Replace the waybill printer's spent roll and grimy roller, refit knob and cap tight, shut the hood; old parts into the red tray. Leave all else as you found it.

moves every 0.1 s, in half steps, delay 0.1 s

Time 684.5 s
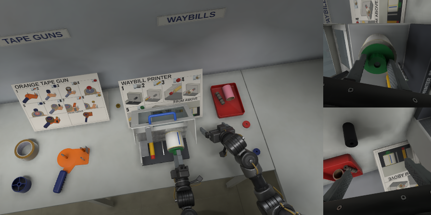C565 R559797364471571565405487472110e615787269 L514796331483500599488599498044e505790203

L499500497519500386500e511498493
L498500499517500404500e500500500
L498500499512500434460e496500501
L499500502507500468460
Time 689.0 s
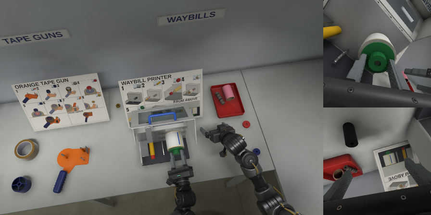C565 R559797364471571565405487472110e615787269 L514796331483500599584447515045e478777231

L500500500515500416500
L500500500519500397500
L501498498521500386500e511516474
L501498498519500386500
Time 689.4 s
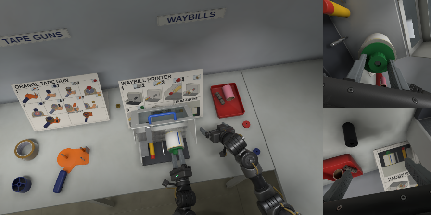C565 R559797364471571565405487472110e615787269 L514796331483500599546411508045e480780227

L500500500518500388500
L500500500519500386500
L501500498521500386500e519514471
L501500498521500386500
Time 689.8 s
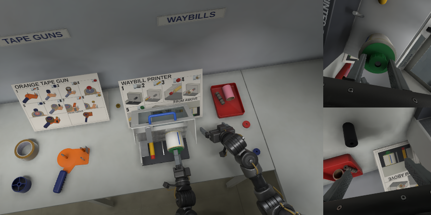C565 R559797364471571565405487472110e615787269 L514796331483501599467406495045e483784221

L500500500519500386500
L500500500519502386500
L500498500521500386500e524512473
L500500500521500386500
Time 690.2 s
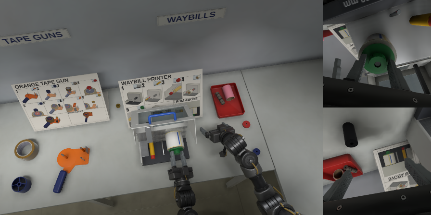C565 R559797364471571565405487472110e615787269 L514796331483500599410459485045e488786215

L500500500519500386500
L498500499519500386500
L501498498519500386500e532506475
L501500498520500388500
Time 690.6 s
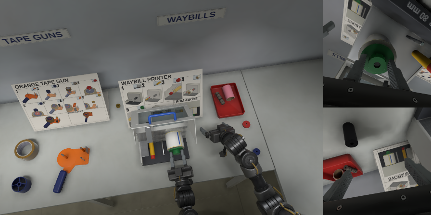C565 R559797364471571565405487472110e615787269 L514796331483500599410540484045e495789209

L500500500520500388500
L500500500521500386500
L500498500520502384500
L498500499520502388500e536500483
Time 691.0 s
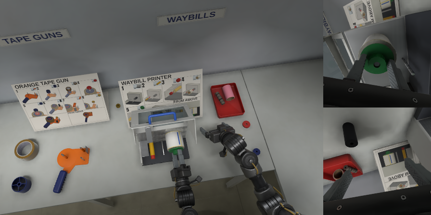C565 R559797364471571565405487472110e615787269 L514796331483500599465594494045e503789205

L498500499516500406500
L501502498511500426460e508500496
L502498501507500456460
L498500499503500484460
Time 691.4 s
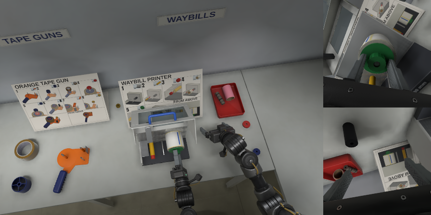C565 R559797364471571565405487472110e615787269 L514796331483500599532595505044e509789202

L499500502501500498469
L499500502499500504500
L499500502495500528500
L499500502491500556500e473500512
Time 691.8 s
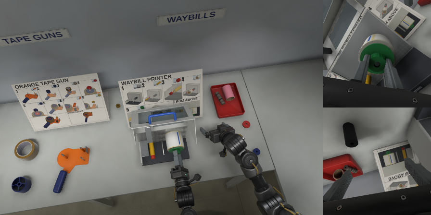C565 R559797364471570565405487472110e615787269 L514796331483500599539592506030e509789202

L499500502487500586500
L499500502483500604500
L499500502481500614500
L499500502480500616500e455496526
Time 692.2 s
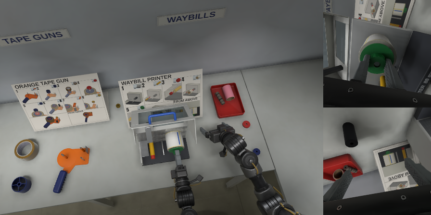C565 R559797364471571565405487472110e615787269 L514796331483500599487599498030e503789205

L499500502480500618500
L499500502480500618500
L500500500480500616500e462490529
L500500500480500616500
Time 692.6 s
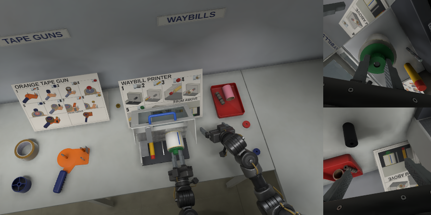C565 R559797364471571565405487472110e615787269 L514796331483500599419557486030e494788210

L502500501480500616500
L502500501480500616500
L502500501480500618500e469484534
L502500501480500616500
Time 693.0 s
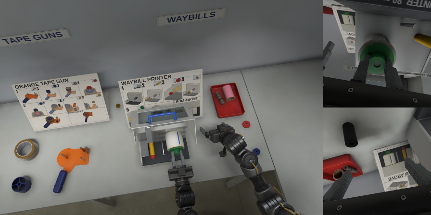C565 R559797364471571565405487472110e615787269 L514796331483500599404478484030e488786215

L502500501481500614500
L502500501482500612500
L502500501483500598500e481484529
L502502501487500578500
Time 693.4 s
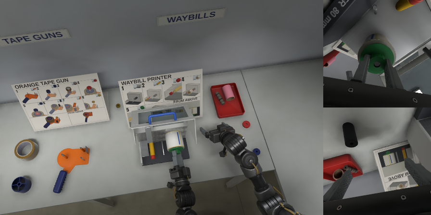C565 R559797364471571565405487472110e615787269 L514796331483500599450414492030e483783221

L502502501490502558500
L502502501492500546500
L502502501492500540500
L502502501494502536500
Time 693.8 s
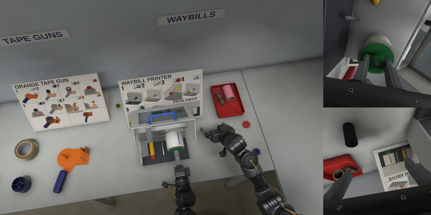C565 R559797364471570565405487472110e615787269 L514796331483500599494400499030e480781225

L502502501494500536500
L502502501493500538500
L502502501493502538500
L502502501494500536500
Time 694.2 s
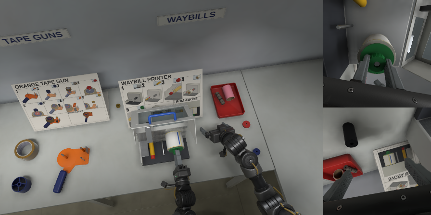C565 R559797364471571565405487472110e615787269 L514796331483500599519402503030e479780227

L502502501495500528500e495492513
L502502501497502520500
L502502501497500516500
L500500500500500500500
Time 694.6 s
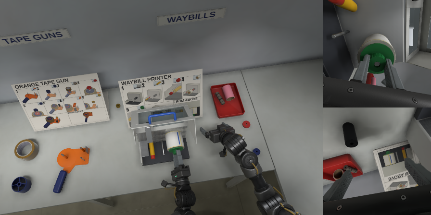C565 R559797364471571565405487472110e615787269 L514796331483500599537407506030e478779229

hold
hold
hold
hold
L500500500497500514500
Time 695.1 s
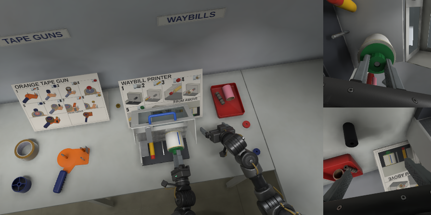C565 R559797364471571565405487472110e615787269 L514796331483500599537407506030e478779229

L500500500494500530500
L500500500496500528500
L500500500498500518500
hold
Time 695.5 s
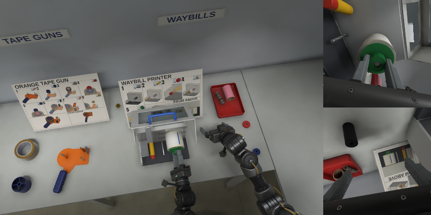C565 R559797364471571565405487472110e615787269 L514796331483500599547412508032e478778229

hold
L500500500498500506515
hold
hold
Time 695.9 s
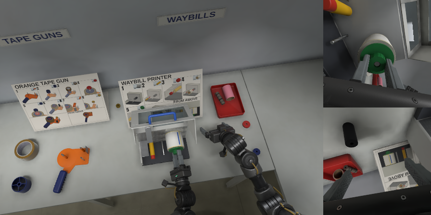C565 R559797364471571565405487472110e615787269 L514796331483500599548413508034e478778229

hold
hold
hold
L501500498
L501500492
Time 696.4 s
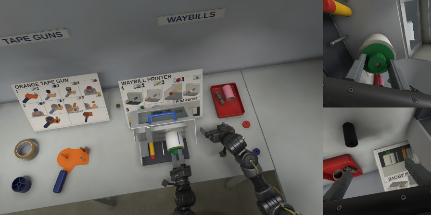C565 R559797364471571565405487472110e615787269 L514796331483500599550414509047e478778229

L504500482
L504498470
L505492461501502498481e490514467
L501476460501508492500e466508463
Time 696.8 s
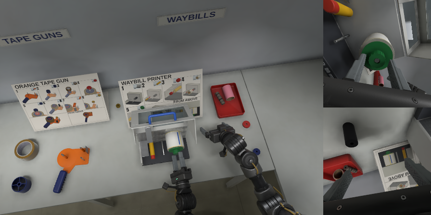C565 R559797364471571565405487472110e615787269 L514795327483500599550414509047e478779227

L498458463498516487500
L488434473497526480500
L485414482494534475500
L479400493493538472500
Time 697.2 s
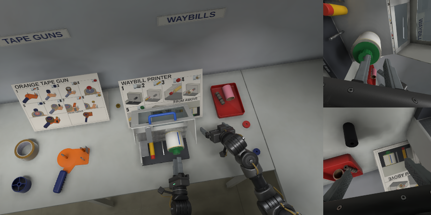C565 R559797364471570565405487472110e615787269 L513786320496504600541409505028e466778222

L478392501491540471500e356398517
L478392509490540473500e359374527
L478394515487540476500
L476392519483538477500
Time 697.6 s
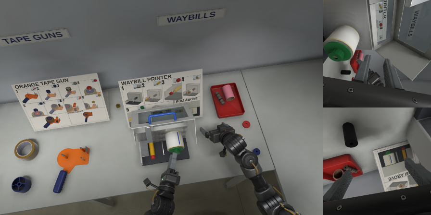C565 R559797364471571565405487472110e615787269 L509764321524508597524403502028e439760224

L476394521479534480500
L476394521473530480500
L476398521465526479500e448332522
L472398524455520478500e463330521
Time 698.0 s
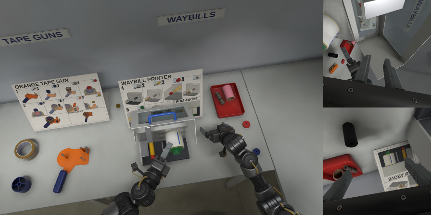C565 R559797364471571565405487472110e615787269 L505743325546516587511401513028e420730228

L469404529445514476500e485342524
Re502500501 L465412541436506477500e504354531
L464422549433500481500e523370542
L464434555436494482500e538392549
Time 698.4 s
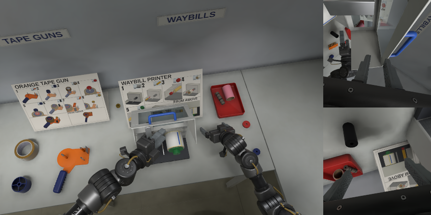C565 R559797364471570565405487472110e615787269 L498725331557538572497413548028e416699233

L467450556443492486500
L476468545459494490500
L486480529474496495500
L492494512488496498500
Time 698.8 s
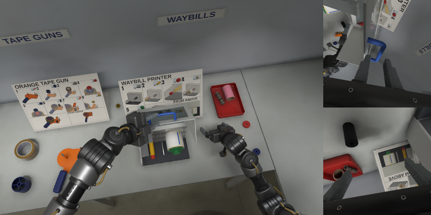C565 R559797364471571565405487472110e615787269 L493716341559556558487435575028e424682243

L497496503
hold
L500500500500500500500
hold
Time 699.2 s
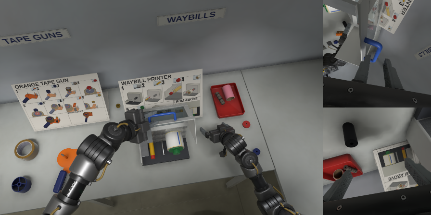C565 R559797364471570565405487472110e615787269 L492715342559557557486438577028e426680245

hold
L503502503
L509506505
L516514514498500499500
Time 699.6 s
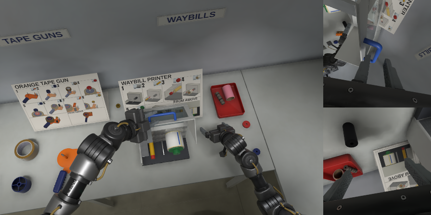C565 R559797364471571565405487472110e615787269 L492715343559557557486438577028e426680245

L524520521
L527524524
L524522521
L516516516500500500500
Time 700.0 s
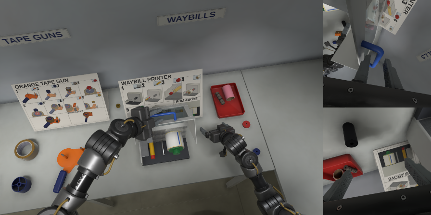C565 R559797364471571565405487472110e615787269 L497719347559558556486439578028e430682249

L508508507
L504504501
hold
L502500501
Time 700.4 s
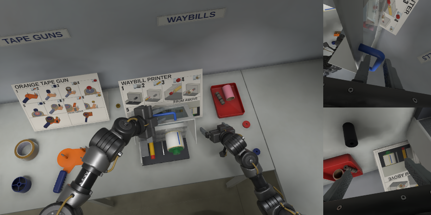C565 R559797364471571565405487472110e615787269 L499721348559558556486439578028e432683252

L502498501500500500479
hold
hold
hold
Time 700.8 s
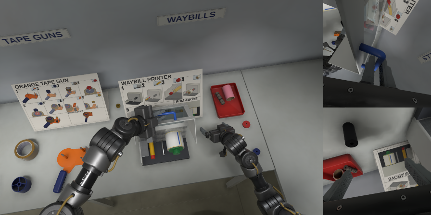C565 R559797364471571565405487472110e615787269 L499721349559558556486439578010e432683252

L499500497
L500502487
L503504473503498499500
L508512448504498499500
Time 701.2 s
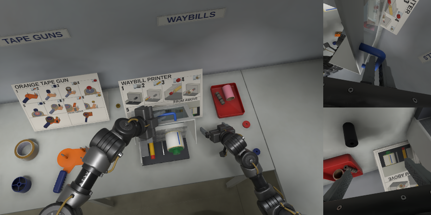C565 R559797364471571565405487472110e615787269 L499721347559558556487438578010e431683251

L512520424504500499500
L515534408503500497500e453524447
L515544402
L517556404
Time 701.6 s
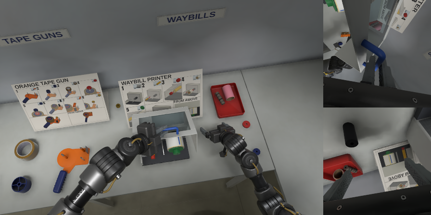C565 R559797364471570565405487472110e615787269 L502726332558557558488435575009e424686243

L515564408
L515574416
L514582422
L513590433
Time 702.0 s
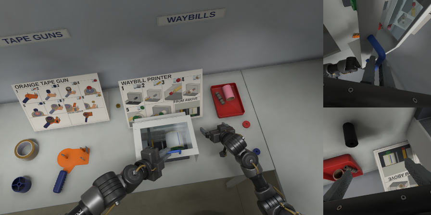C565 R559797364471571565405487472110e615787269 L505739313559557558487436575009e417694234

L512596441e487566470
L511600451
L509604461
L507608473
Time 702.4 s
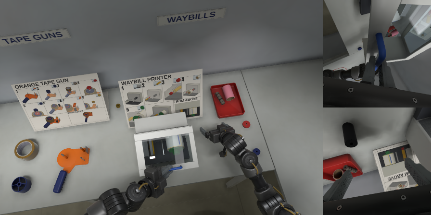C565 R559797364471571565405487472110e615787269 L507759302559557558487436576010e414708228

L506608483
L504608495
L504610506e522572493
L502608518e527564503
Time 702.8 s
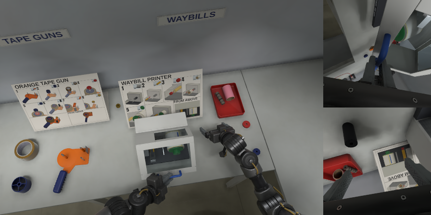C565 R559797364471571565405487472110e615787269 L507781299559556558487436575009e416725224

L501606528e532558511
L499602540e538556520
L498594548e542550525
L498580548e542540532
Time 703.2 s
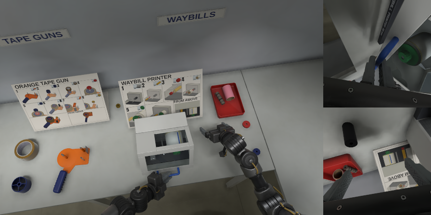C565 R559797364471571565405487472110e615787269 L506803306559556558486436575010e422737225

L500564542
L501546532
L503530520
L504520512
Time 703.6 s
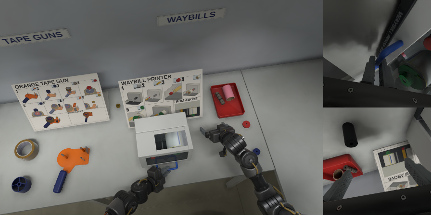C565 R559797364471571565405487472110e615787269 L505814315559556559486435575010e429744230

L506514506
L507512505
L506510500
L507506498
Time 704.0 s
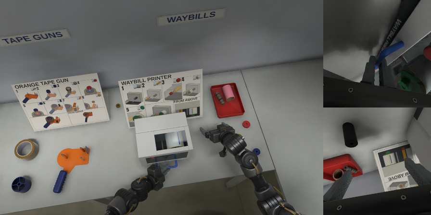C565 R559797364471571565405487472110e615787269 L504816317559556559486435575010e431745232

hold
hold
L500500500500500500500
hold
hold
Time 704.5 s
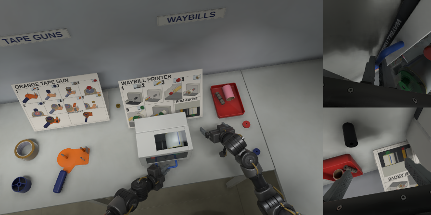C565 R559797364471571565405487472110e615787269 L504816317559556559486435575010e431746232

hold
hold
hold
hold
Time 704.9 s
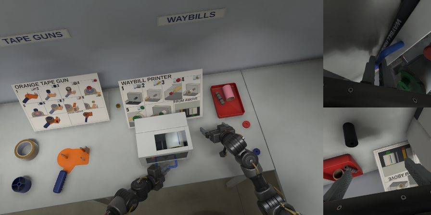C565 R559797364471571565405487472110e615787269 L504816317559556559486435575010e431746232

hold
L500500500500500500515
hold
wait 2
L501498498
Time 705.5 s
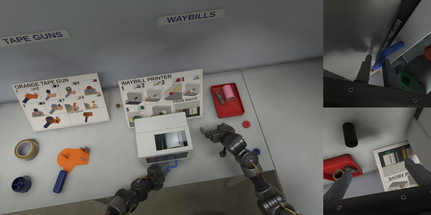C565 R559797364471571565405487472110e615787269 L504816317559556559486435575025e431746232

L498498493
L494496487498500499500
L485484478
L475470470500500500535
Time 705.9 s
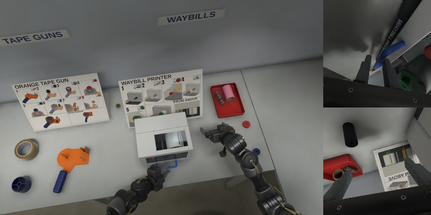C565 R559797364471571565405487472110e615787269 L504816315559556559486435575025e430745231

L465456462
L463444460
L465428462
L468420465500502500540
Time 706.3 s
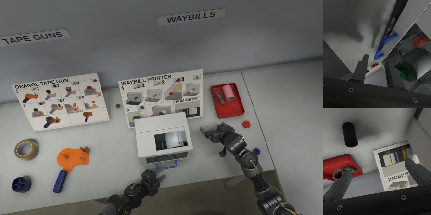C565 R559797364471571565405487472110e615787269 L498808308558556559486435575041e422740223

L469416468498502499540e457438466
L472416471498502499540e461436467
L474418476500500500500e468442470
L479432480
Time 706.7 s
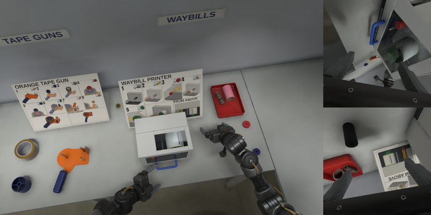C565 R559797364471571565405487472110e615787269 L491791302559556558486436575099e414728216

L486452486
L492470493
L497486497
hold
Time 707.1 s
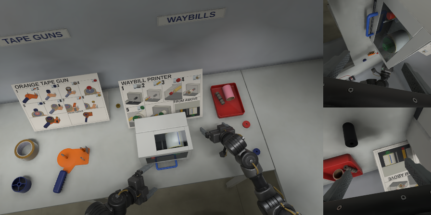C565 R559797364471570565405487472110e615787269 L488780299558556559486436575110e410721211

hold
hold
hold
hold
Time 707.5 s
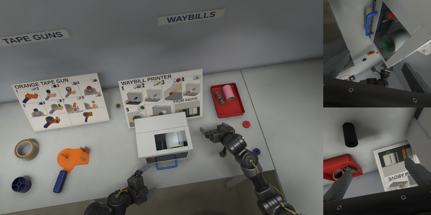C565 R559797364471571565405487472110e615787269 L488780298559556558486436575110e410720211

hold
hold
hold
hold
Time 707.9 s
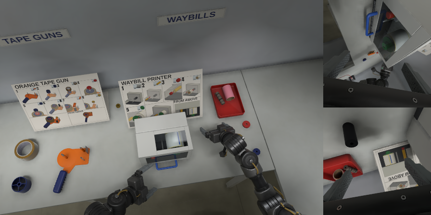C565 R559797364471571565405487472110e615787269 L488780298559556558486436575110e410720211

done
